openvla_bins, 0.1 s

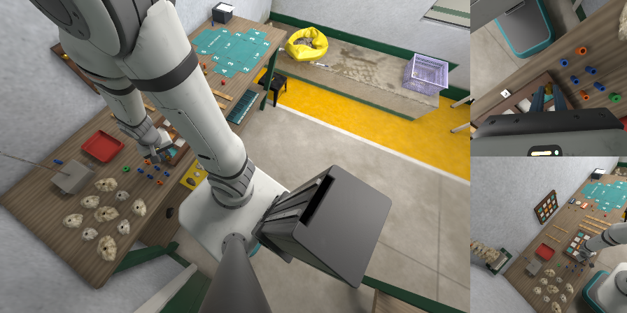R -286 -1 654, 0 41 91, -86 46 -21, 17. Base. Camera 1486, 0 -41 -91

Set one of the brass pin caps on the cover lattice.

127 129 130 128 128 128 1 128 128 128
